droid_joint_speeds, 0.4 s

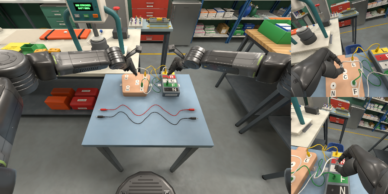R joints 96 35 -111 82 -117 40 -92, 641 -139 112, 11 40 -91, 97 -26 0, 0, tips 15 36 123, 16 57 125, 7 45 63, -10 43 56, -22 42 51. L joints 94 26 -107 80 57 -46 95, 636 58 114, 11 -39 -92, -97 -24 -2, 0, tips 15 -37 124, 17 -58 126, 6 -45 63, -10 -43 56, -22 -42 51. Torso joints 348. Base. Head 0 49. Camera 77 -1 556, 65 0 -76, 0 -100 0

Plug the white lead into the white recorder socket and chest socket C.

[-0.20, 0.06, 0.07, -0.07, -0.10, -0.30, 0.14, 1.00, -0.001, -0.018, 0.008, -0.004, 0.017, 0.007, 0.000, 0.000, 0.000, 0.000, 0.000, 0.000, 0.000, 0.000, 0.000, -0.20, 0.07, 0.08, -0.04, -0.17, 0.26, 0.18, 1.00, 0.000, 0.020, 0.007, -0.006, -0.019, 0.007, 0.000, 0.000, 0.000, 0.000, 0.000, 0.000, 0.000, 0.000, 0.000, 0.000, 0.000, 0.000, 0.000, 0.00, 0.00]
